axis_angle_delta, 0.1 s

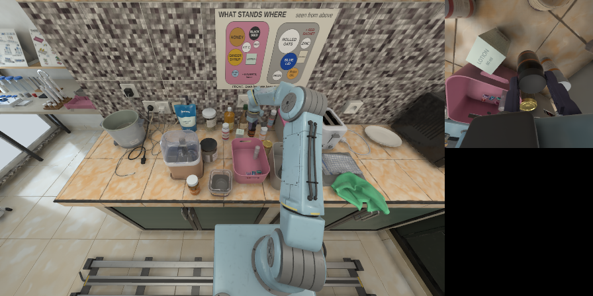R 685 18 986, 0 0 -100, 68 -73 0, 39. Base. Head 0 49. Camera 19 185 1557, 66 0 -75, 0 -100 0

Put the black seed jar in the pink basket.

position: -2.4 0.4 4.6; rotation: 0.00 0.01 -1.00 6.2; gripper: 0.0
